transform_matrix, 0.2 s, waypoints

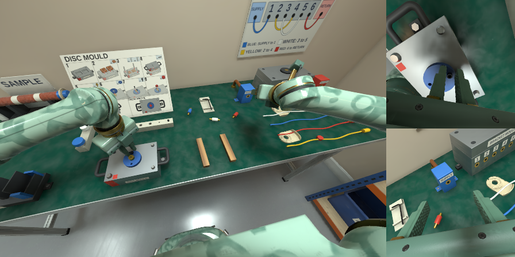R 553 -389 172, 76 -32 -56, -39 -92 -1, 77. L 452 156 85, 0 0 -100, 74 -67 0, 16. Base. Head -12 51. Camera 184 -16 488, 62 -13 -78, -21 -98 0
right matrix: 0.515 -0.392 0.763 0.553 -0.233 -0.920 -0.316 -0.389 0.825 -0.015 -0.564 0.172; gripper: 0.077
left matrix: 0.673 0.739 0.000 0.452 0.739 -0.673 -0.002 0.156 -0.002 0.001 -1.000 0.085; gripper: 0.016
base: 0.000 0.000 0.000
head: -0.208 0.889

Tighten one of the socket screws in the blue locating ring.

right matrix: 0.514 -0.392 0.763 0.553 -0.233 -0.920 -0.316 -0.389 0.825 -0.015 -0.564 0.172
left matrix: 0.745 0.667 -0.001 0.452 0.667 -0.745 -0.002 0.156 -0.002 0.001 -1.000 0.085
